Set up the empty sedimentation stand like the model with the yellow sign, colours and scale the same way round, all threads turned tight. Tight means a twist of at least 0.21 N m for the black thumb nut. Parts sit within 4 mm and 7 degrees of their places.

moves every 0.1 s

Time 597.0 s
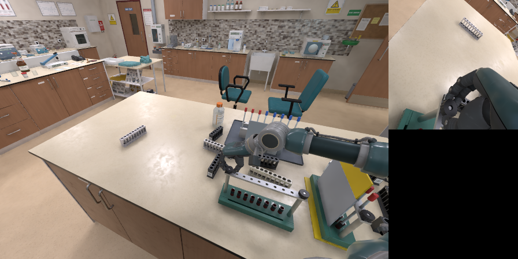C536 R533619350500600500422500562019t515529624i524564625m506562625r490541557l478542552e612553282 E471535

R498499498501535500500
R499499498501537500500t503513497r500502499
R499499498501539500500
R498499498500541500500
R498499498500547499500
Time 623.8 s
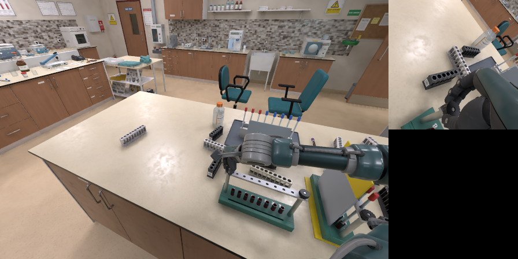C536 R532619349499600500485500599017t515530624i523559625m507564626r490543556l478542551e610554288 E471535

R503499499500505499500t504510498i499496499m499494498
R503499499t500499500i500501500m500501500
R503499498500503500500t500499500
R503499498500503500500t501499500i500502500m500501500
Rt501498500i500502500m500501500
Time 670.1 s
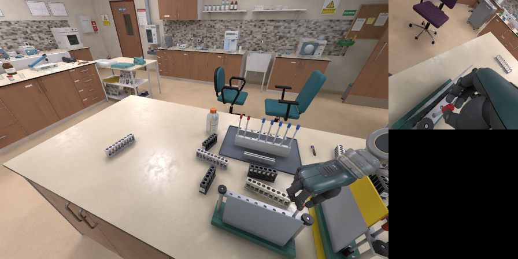C536 R575603308495600496400495502011t516536623i523563624m503562622r490540566l479539559e615580237 E471535

R499479517500511500500t499491501m502508503
R498484533501518500500t499492501i501503501m502505503e503495521
R498492548501523500500i501501500e504494525
R499497555501525500500m501498501e503492530
R499499556501524499500m501499500e503489529
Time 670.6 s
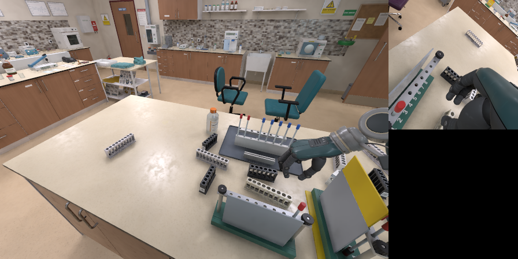C536 R575597330494600498408495538025t515527625i524567625m505568625r490540566l479539559e617577247 E471535

R498500556501524499500e502488529
R498500555501525499500e500489531
R499500555502525499500
R499500555502524499500
R499501555501524500500
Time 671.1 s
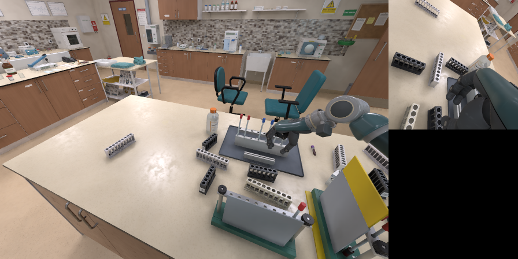C536 R575597359495600501433496574025t515527625i524567625m506567625r490540566l479539559e617569264 E471535

R499501555501525500500
R499501555502525499500
R498500555502524499500
R498500554501524499500
R499500554501525499500
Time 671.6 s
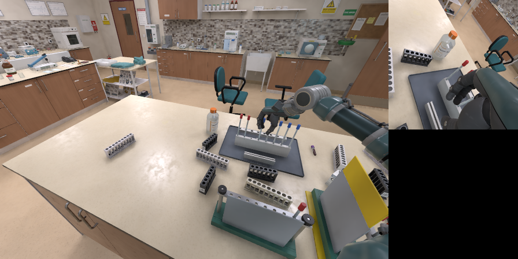C536 R574598389497600504471496596025t515527625i524567625m506567625r490540566l479539559e611562284 E471535

R499500554502525499500
R499501554502525499500
R499501554501524499500e464488547
R499502554501524498500
R500502551502524498500
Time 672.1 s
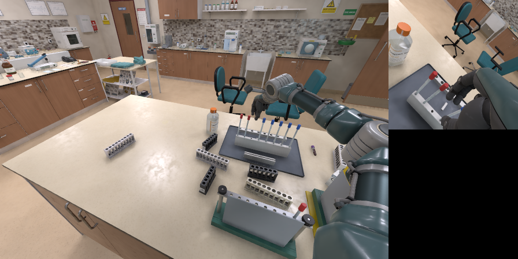C536 R574599419500600505515495599025t515527625i524567625m506567625r490540566l479539559e595556308 E471535

R500506546501522499500
R500508535501517499500
R500509523501512499500
R501506510
hold
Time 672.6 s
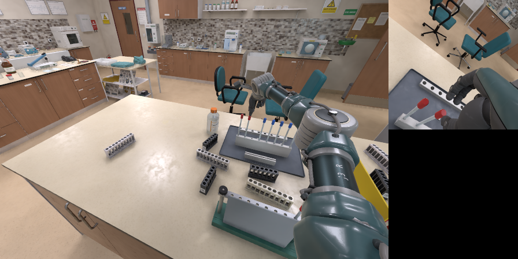C536 R575602433502600506537494593025t515527625i524567625m506567625r490540566l479539559e575555323 E471535

hold
hold
hold
hold
R499499496
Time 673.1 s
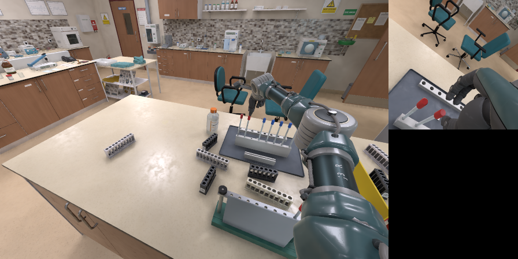C536 R575602433502600506537493593025t515527625i524567625m506567625r490540566l479539559e575555323 E471535

hold
R500498496
hold
hold
hold
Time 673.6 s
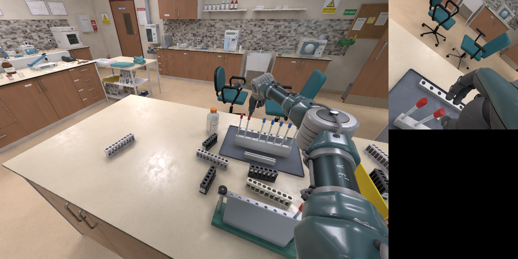C536 R575602433502600506537493593025t515527625i524567625m506567625r490540566l479539559e575555323 E471535

R496509496
R494518496
R496521496
R498517497
R499509497
